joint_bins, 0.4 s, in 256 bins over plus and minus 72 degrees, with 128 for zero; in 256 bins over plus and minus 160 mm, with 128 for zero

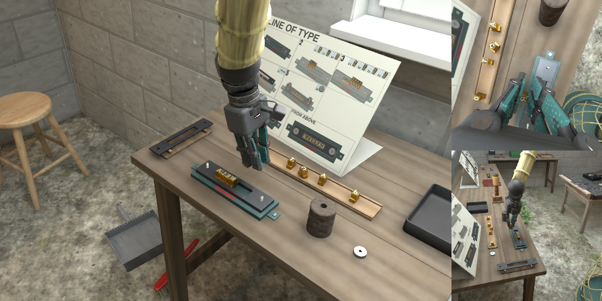R joints 121 35 20 104 97 42 -33, 740 -369 858, 10 -17 -98, -99 5 -11, 15. Torso joints 705. Base. Camera 150 -764 1416, 62 50 -61, 63 -77 0

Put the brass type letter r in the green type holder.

124 128 128 129 132 131 125 0 128 128 128 128
